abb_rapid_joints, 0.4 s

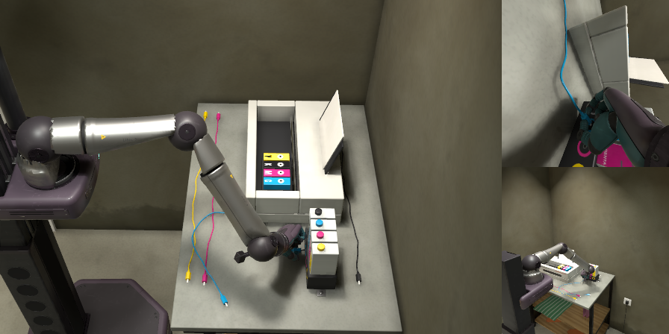R joints -6 91 -41 61 -63 -67 4, 707 -37 31, 57 -2 -82, 4 100 0, 2, tips 18 34 106, 18 57 108, 6 46 61, -10 44 55, -22 43 50. Torso joints 837. Base. Camera 556 -1031 1448, 1 69 -73, 100 -1 0
MoveAbsJ [-5.9,91.3,-41.1,60.7,-62.8,-67.1,4.0], vmax, fine, tool0;
g_MoveTo 2.1;
Set_thumb [18.1,34.3,106.3];
Set_index [18.5,57.1,107.6];
Set_middle [6.2,45.6,61.4];
Set_ring [-10.2,44.0,54.7];
Set_little [-22.3,42.5,49.7];
Set_torso [837.4];
Set_base [0.0,0.0,0.0];

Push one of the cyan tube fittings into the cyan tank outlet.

MoveAbsJ [-4.8,92.6,-42.5,56.5,-66.6,-69.0,7.7], vmax, fine, tool0;
g_MoveTo 0.0;
Set_thumb [18.1,43.7,101.9];
Set_index [20.6,46.5,101.7];
Set_middle [6.2,45.7,62.7];
Set_ring [-10.5,43.4,54.9];
Set_little [-21.8,42.5,50.1];
